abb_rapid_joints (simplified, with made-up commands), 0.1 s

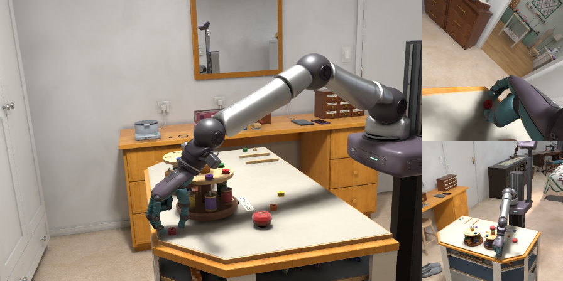R joints -19 68 -3 42 -8 33 16, 793 231 34, -1 0 -100, 99 13 -1, 32, tips 15 23 124, 24 71 126, 6 71 125, -10 40 66, -21 39 60. Torso joints 663. Base. Camera 852 1077 432, -19 -96 -23, -98 20 -5
MoveAbsJ [-18.9,68.5,-2.8,42.3,-7.6,33.4,16.1], v10, fine, tool0;
g_MoveTo 32.3;
Set_thumb [14.7,23.4,124.4];
Set_index [24.2,70.8,125.8];
Set_middle [5.9,70.6,125.5];
Set_ring [-9.6,40.4,65.6];
Set_little [-21.3,38.9,59.5];
Set_torso [663.3];
Set_base [0.0,0.0,0.0];

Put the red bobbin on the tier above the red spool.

MoveAbsJ [-19.0,69.0,-2.9,42.3,-7.6,32.7,16.3], v40, fine, tool0;
g_MoveTo 32.5;
Set_thumb [15.4,22.9,125.1];
Set_index [24.1,70.8,125.8];
Set_middle [5.9,70.7,125.5];
Set_ring [-9.7,40.7,65.1];
Set_little [-21.1,39.2,59.3];
Set_base [-0.2,0.1,0.0];
